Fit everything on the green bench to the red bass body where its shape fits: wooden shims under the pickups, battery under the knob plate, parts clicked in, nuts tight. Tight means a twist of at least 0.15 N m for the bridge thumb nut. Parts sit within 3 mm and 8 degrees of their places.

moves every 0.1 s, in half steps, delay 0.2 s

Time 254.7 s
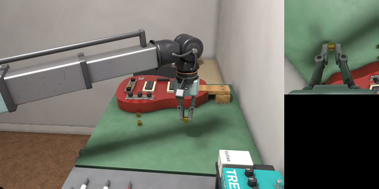C526 R528606432501600499404501529014e503551426

R426484626502492501500
R426486626500492500500
R426486626500492500500
R425488628500492500500
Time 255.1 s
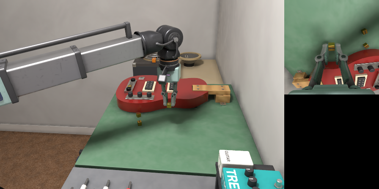C526 R516603452501600500403501525014e492548444

R425490628
R425492628502494501500
R425494628502492501500
R425496628502492501500
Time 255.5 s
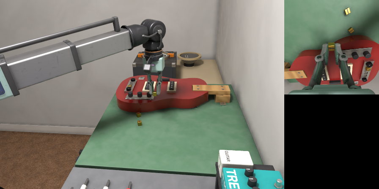C526 R504601472501600499402501521014e482547462

R425498628499492502500
R426502626499492502500
R428508621
R434514608502496501500
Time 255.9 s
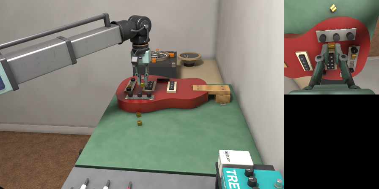C526 R492601493500600499401501517014e472547480

R446520587
R462526562
R479530535
R492528516
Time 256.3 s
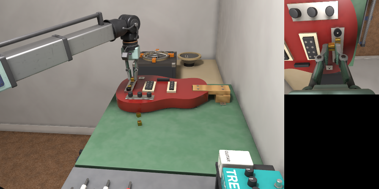C526 R482603510500600499401500515014e464549493

R497522505
hold
R500506500
hold
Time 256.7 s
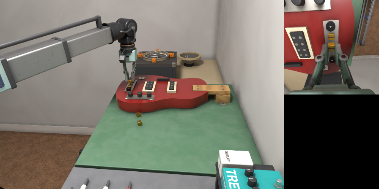C526 R480607513500600500401500515014e463552495

hold
hold
R500506500
R500512500
R500520500
